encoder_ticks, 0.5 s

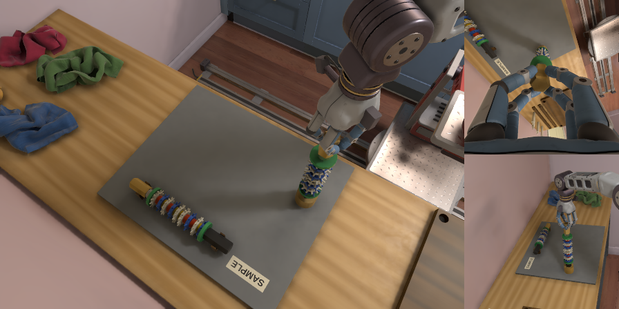R joints 37 20 84 0 75 169, 724 -341 332, 1 0 -100, -90 44 -1, 11, tips 20 -14 146, 18 13 146, -18 9 146, -18 -8 145. Torso joints 418. Base. Camera 1076 -303 853, -37 -30 -88, -57 82 -4
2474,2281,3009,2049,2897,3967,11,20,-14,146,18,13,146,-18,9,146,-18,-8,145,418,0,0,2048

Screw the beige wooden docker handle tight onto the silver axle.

2474,2281,3008,2049,2898,3866,25,19,-24,147,18,23,146,-18,21,146,-18,-21,146,418,0,0,2048
